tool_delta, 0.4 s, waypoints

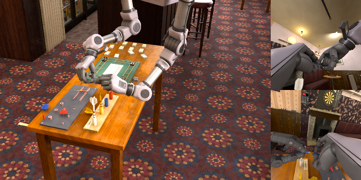R -204 751 1276, 23 88 -42, -66 -18 -73, 0, tips 15 37 108, 22 54 110, 5 44 69, -11 41 62, -27 38 56. L -157 732 1265, -95 22 23, 30 86 41, 0, tips 16 -41 124, 21 -54 125, 5 -54 126, -12 -43 56, -28 -40 51. Base. Camera 940, 1 52 85, 100 -2 0

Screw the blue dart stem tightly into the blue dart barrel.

R500500500t502505498i500495497m500500499r500500499l500500500 L500500503500500500501t499492498i500502499m500506497r500500500l500500500 B500500500
